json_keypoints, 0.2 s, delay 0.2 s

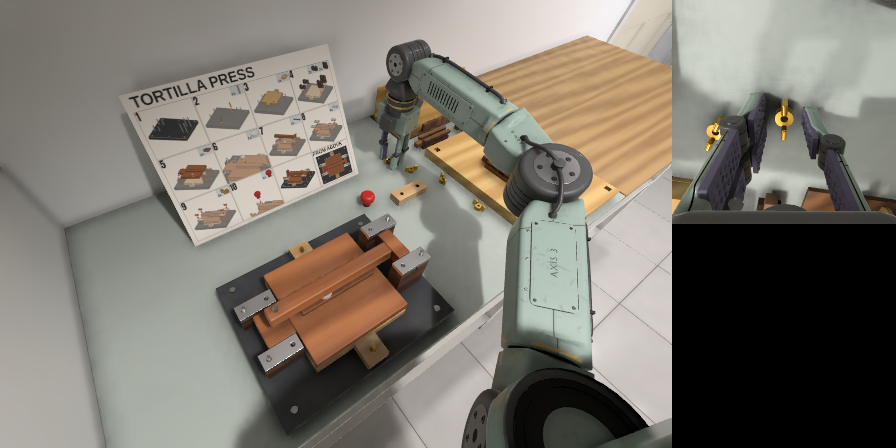R 869 -111 900, -1 0 -100, 87 49 -1, 32. Base. Camera 261 218 1444, 60 -19 -78, -26 -96 3
{"arm": {"points": [870.0, -111.1, 1020.1, 846.5, -124.3, 900.2, 892.0, -98.6, 899.9]}, "base": [0.0, 0.0, 0.000]}

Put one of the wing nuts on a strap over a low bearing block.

{"arm": {"points": [869.0, -111.6, 1020.1, 860.5, -116.4, 900.0, 878.0, -106.5, 900.1]}, "base": [0.1, -0.1, 0.000]}
